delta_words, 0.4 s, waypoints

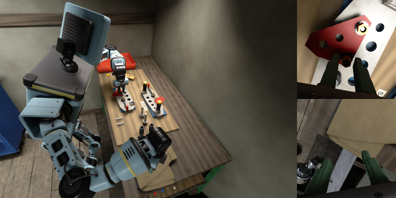R 83 699 325, 0 100 0, 45 0 89, 52. L -152 812 970, 0 100 0, 84 0 54, 25. Base. Camera 903, 6 67 74, 100 -9 0

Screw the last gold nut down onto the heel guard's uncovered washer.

R right 0 cw 1 L up 1 ccw 37 B500500500
